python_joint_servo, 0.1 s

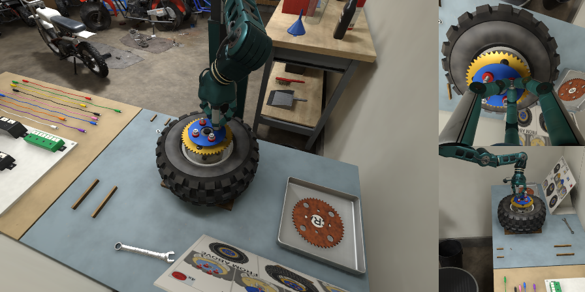R joints -16 56 29 -32 -109 -55, 591 85 216, 0 0 -100, 40 92 0, 8, tips 0 -12 151, 11 6 152, -10 6 152. Torso joints 835. Base. Camera 998 177 615, -62 -13 -77, -22 98 1
arm.servo_j([-0.273, 0.974, 0.503, -0.562, -1.908, -0.961])
arm.gripper.move(0.008)
arm.move_thumb(0.000, -0.012, 0.151)
arm.move_index(0.011, 0.006, 0.152)
arm.move_middle(-0.010, 0.006, 0.152)
torso.move(0.835)
base.move(0.000, 0.000, 0.000)

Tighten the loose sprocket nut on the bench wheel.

arm.servo_j([-0.271, 0.980, 0.498, -0.557, -1.913, -0.953])
arm.gripper.move(0.016)
arm.move_thumb(0.000, 0.009, 0.138)
arm.move_index(-0.017, -0.009, 0.130)
arm.move_middle(0.017, -0.010, 0.129)
